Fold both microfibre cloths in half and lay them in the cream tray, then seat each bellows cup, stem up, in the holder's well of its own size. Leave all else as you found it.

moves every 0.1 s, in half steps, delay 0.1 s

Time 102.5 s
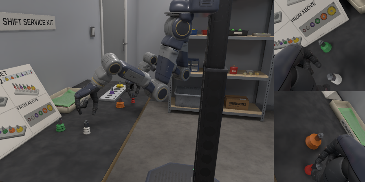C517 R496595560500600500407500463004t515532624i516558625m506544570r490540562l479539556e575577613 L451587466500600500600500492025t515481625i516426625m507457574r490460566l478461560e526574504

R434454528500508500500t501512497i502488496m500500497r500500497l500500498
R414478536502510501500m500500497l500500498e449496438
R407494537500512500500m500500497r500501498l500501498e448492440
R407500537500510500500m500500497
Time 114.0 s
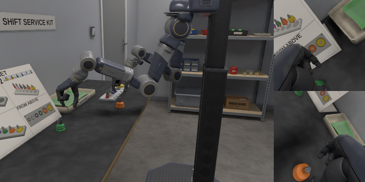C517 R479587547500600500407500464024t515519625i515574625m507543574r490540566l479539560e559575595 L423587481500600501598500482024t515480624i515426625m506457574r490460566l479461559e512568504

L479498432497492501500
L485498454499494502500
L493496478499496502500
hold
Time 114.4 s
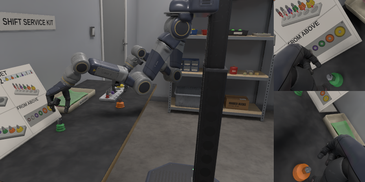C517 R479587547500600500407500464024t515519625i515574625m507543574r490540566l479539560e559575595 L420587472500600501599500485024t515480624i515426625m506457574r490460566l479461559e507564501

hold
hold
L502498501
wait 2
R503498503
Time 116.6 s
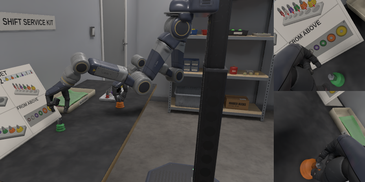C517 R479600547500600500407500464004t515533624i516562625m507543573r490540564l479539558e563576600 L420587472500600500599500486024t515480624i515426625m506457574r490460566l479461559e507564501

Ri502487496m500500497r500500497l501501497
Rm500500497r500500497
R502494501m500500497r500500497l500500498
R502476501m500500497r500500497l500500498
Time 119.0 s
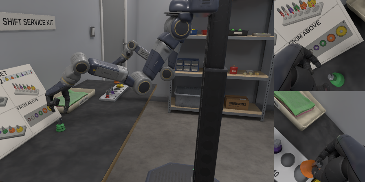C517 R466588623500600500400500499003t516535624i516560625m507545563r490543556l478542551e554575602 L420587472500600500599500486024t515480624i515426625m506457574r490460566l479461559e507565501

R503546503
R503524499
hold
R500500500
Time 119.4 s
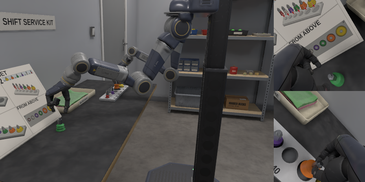C517 R467594624500600500400500500003t516535624i516560625m507545563r490543556l478542551e558576603 L420587472500600500599500486024t515480624i515426625m506457574r490460566l479461559e507565501

hold
R502500501
R506506500
R509516499
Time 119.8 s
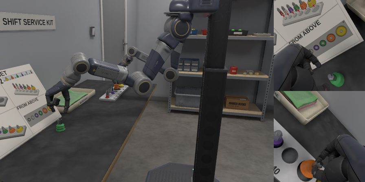C517 R467595624500600500400500500003t516535624i516560625m507545563r490543556l478542551e559576603 L420587472500600500599500486024t515480624i515426625m506457574r490460566l479461559e507565501

R507522498
R503522499
R502512501
R502504501
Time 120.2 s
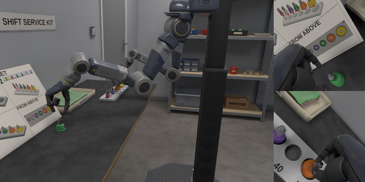C517 R467599623500600500400500500003t516535624i516560625m507545563r490543556l478542551e562576604 L420587472500600500599500486024t515480624i515426625m506457574r490460566l479461559e507565501

hold
hold
Rt501506498i500494498 L499514502t500496500i500505500
R502498501t500501500i500499500 L494532504
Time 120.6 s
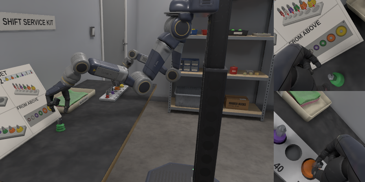C517 R467599623500600500400500500003t516535624i516560625m507545563r490543556l478542551e562576604 L420588472499600500599501486023t515479624i515427626m506457574r490460566l479461559e507565501

Rt500499500i500502500 L496544505i500506500
R502494501t500498500i500503500 L499548504t500497501i500506500
R502476501t500497500i500504500 L502542501i500506500
R503454503t500491500i500508500m500500502r500499502l500499501e469494486 L502530501t500496500i500506500
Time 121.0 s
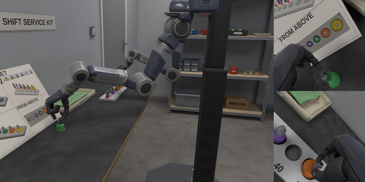C517 R467597623500600500400500500008t515532624i516564625m507545563r490543556l478542551e561576604 L419598472500600500599500485015t515475625i515434626m506457574r490460566l479461559e509566501

R505440515t500488500i500510500m500499506r500500504l501498505 L503514499t500494500i500506500
R509438531r500499504l500499503 Lt500494500i501506500
R516454564t500494500m499500506r500497504l501498503 L502500501t500495500i501506500
R522472588m499500505r500498504l501498503 Lt500497499i501504499
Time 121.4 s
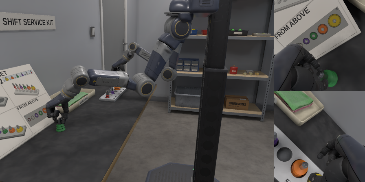C517 R469585631499600500400499500023t515521624i516574625m507544569r490541561l478540555e552574602 L419600472499600500599501486008t515471625i516440626m506457574r490460566l479461559e510567501

R523482597m500499505r500499505 Lt500492497i501509497m500500498r500500498l500500499
R521484591m500499503r500501503 Lt501486496i502513495m500500497r500500497l500500497
R518488571r500500502l500500502 L502498501t501485495i502514494m500500497r500500497
R513490550 Lt502484496i503514495m500500497r500500497l501500497
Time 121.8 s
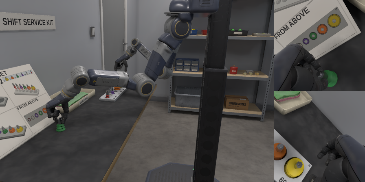C517 R473582650500600500400500500024t515519624i516574625m506543574r490540565l479538558e543572606 L419601472500600500599500485006t515469624i516442625m506457572r490460564l479461557e510567501

R509494527 Lm500500497r500500497
Rl500501501 L503494499m500500497r500500497l501499498
L502472501t501487496i501515495m500500497r500500497l500500498
L502444501
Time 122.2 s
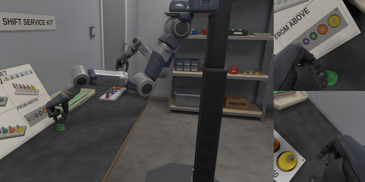C517 R474581653500600500400500500024t515519624i516574625m506543574r490540566l478539560e541571607 L419598472500600500599501486004t515468624i517442626m506456568r490460560l479460554e510566501

L504420506t502487496m500500497r500499497l500500498
L506408517500502500500
L518430549501506498500i502513495m500500497l500499498
L530462580501510498500m500499498r499499499
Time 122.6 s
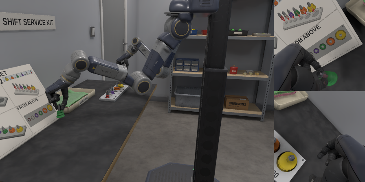C517 R474581653500600500400500500024t515519624i516574625m506543574r490540566l478539560e541571607 L420582477499600500599501484004t515468624i516443625m507456565r491459557l479460552e507564502

L536486597500512500500
L536494601500512500500
L538498602501512498500m500499499r500499499l500499499
L536500601500514500500
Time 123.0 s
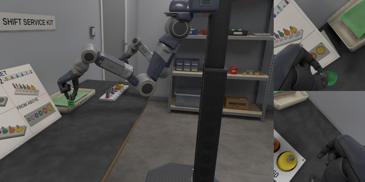C517 R474581653500600500400500500024t515519624i516574625m506543574r490540566l478539560e541571607 L428580499500600500597500475004t516468624i516443625m507455563r490458557l478459551e514569508

L535500601500514500500
L536500601500512500500
L536500601501512498500
L536498601503512499500
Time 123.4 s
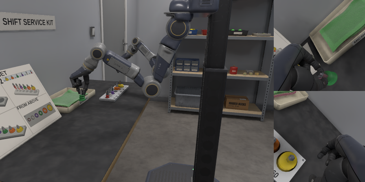C517 R474581653500600500400500500024t515519624i516574625m506543574r490540566l478539560e541571607 L435580521500600499594500466004t516468624i516443625m507454563r490458556l478458550e522572512

L537498600502512501500
L537500600500512500500
L535498601500514500500
L535498601500514500500
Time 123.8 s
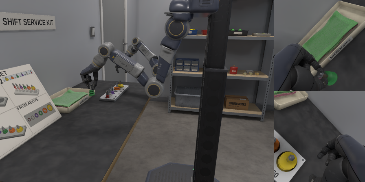C517 R474581653500600500400500500024t515519624i516574625m506543574r490540566l478539560e541571607 L442580543500600500590500457004t516468624i516443625m507454563r490458556l478458550e526573515

L537498600502512501500
L535498599502512501500
L535500599501512498500
L537500600501512498500
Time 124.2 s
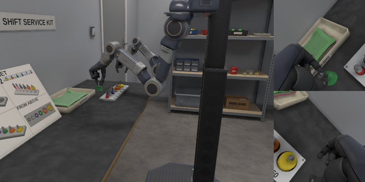C517 R474581653500600500400500500024t515519624i516574625m506543574r490540566l478539560e541571607 L449580565500600500586500449004t516468624i516443625m507454563r490458556l478458550e526573519

L537498600500512500500
L535498599502512501500
L536498601502512501500
L537498600500512500500
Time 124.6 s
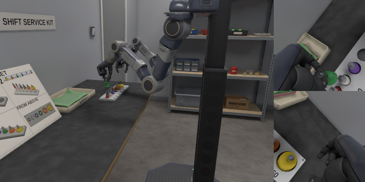C517 R474581653500600500400500500024t515519624i516574625m506543574r490540566l478539560e541571607 L457580588500600500581500441004t516468624i516443625m507454563r490458556l478458550e523571525

L536502597500512500500
L534510592502512501500
L524534567502510501500
L514556537
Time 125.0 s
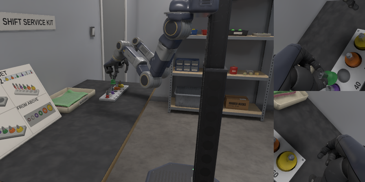C517 R474581653500600500400500500024t515519624i516574625m506543574r490540566l478539560e541571607 L463584607500600500576500435004t516468624i516443625m507454563r490458556l478458550e521568532

L508560514
L504550500
L501528496
hold
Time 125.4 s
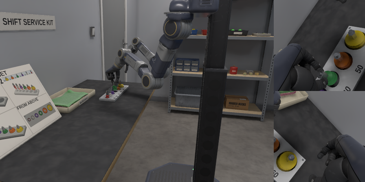C517 R474581653500600500400500500024t515519624i516574625m506543574r490540566l478539560e541571607 L464594609500600500575500434004t516468624i516443625m507454563r490458556l478458550e524569530

hold
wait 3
R500498496
hold
R501498496
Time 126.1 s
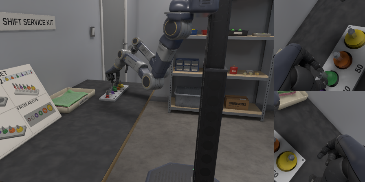C517 R473581653500600500400500500024t515519624i516574625m506543574r490540566l478539560e541571607 L464594609500600500575500434004t516468624i516443625m507454563r490458556l478458550e524569530

hold
hold
L501508498
L499518497
L499522497
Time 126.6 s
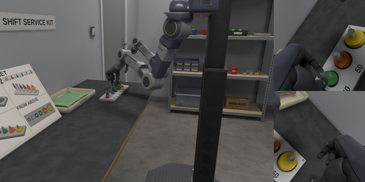C517 R474581653500600500400500500024t515519624i516574625m506543574r490540566l478539560e541571607 L464596609500600500575500434004t516468624i516443625m507454563r490458556l478458550e524570529

L501520498
L501512498
hold
hold
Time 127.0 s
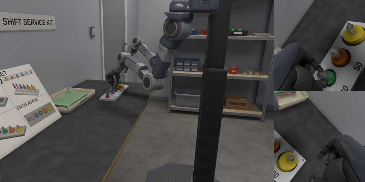C517 R474581653500600500400500500024t515519624i516574625m506543574r490540566l478539560e541571607 L464599609500600500575500434004t516468624i516443625m507454563r490458556l478458550e524570529

Lt501490497i501509497r500499500
L503498499t500496499i500503499
Lt500501500i500499500r500501500
L501494498t500502500i500498500r500501500
L501478498t500503500i500497500
